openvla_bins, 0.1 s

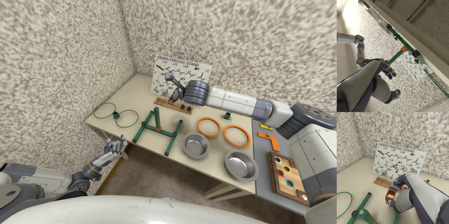R 20 -62 585, -48 41 77, 34 -73 60, 22, tips 15 28 124, 23 65 125, 6 64 126, -10 43 56, -22 42 51. L -257 131 585, 0 -85 53, -100 1 1, 38, tips 15 -20 124, 23 -73 126, 6 -73 125, -10 -40 66, -22 -40 59. Base. Head 8 49. Camera 1498, 0 -65 -76

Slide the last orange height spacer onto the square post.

115 130 121 128 128 128 19 128 128 128 128 128 128 128 128 128 128 128 128 128 128 128 128 128 128 128 128 128 100 128 128 128 128 128 128 128 128 128 128 128 128 128 128 128 128 128 128 128 128
